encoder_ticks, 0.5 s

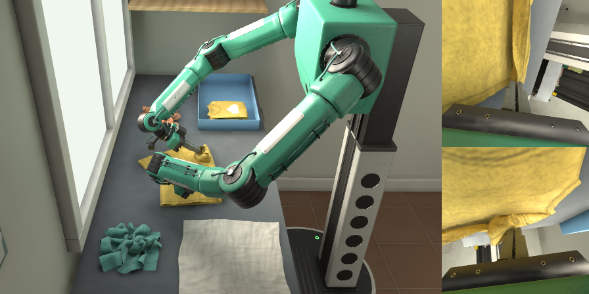R joints 60 14 -95 58 -74 106 -140, 479 -109 832, -80 -8 -59, 10 -100 0, 2. L joints 48 25 -79 72 99 -105 -36, 420 128 817, -81 -8 -58, -57 -6 82, 2. Torso joints 757. Base. Camera 460 1300 1782, -4 -83 -55, -100 3 3
2736,2213,963,2704,1208,3254,458,2,2591,2327,1145,2866,3176,858,1635,2,757,0,0,2048

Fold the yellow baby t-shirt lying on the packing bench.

2721,2154,953,2572,1213,3300,389,3,2600,2311,1125,2818,3210,841,1612,0,756,0,0,2048
